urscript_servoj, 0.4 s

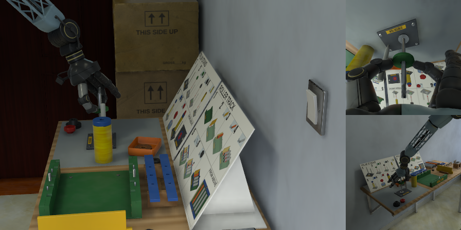R joints -92 75 -33 76 18 27 -24, 408 754 121, 40 4 -92, -5 100 2, 47, tips 0 -36 158, 30 110 169, 0 34 161, -30 110 168. Torso joints 759. Camera 1218 -962 723, -29 90 -32, 95 30 -1
servoj([-1.5975, 1.3126, -0.5672, 1.3231, 0.3167, 0.4782, -0.4258])
rq_move(177)
set_thumb([0.000, -0.036, 0.158])
set_index([0.030, 0.110, 0.169])
set_middle([0.000, 0.034, 0.161])
set_ring([-0.030, 0.110, 0.168])
set_torso([0.759])

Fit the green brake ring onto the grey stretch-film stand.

servoj([-1.7049, 1.4222, -0.6797, 1.3163, 0.3080, 0.4192, -0.2893])
rq_move(201)
set_thumb([0.000, -0.035, 0.158])
set_index([0.030, 0.111, 0.168])
set_middle([0.000, 0.030, 0.159])
set_ring([-0.030, 0.109, 0.169])
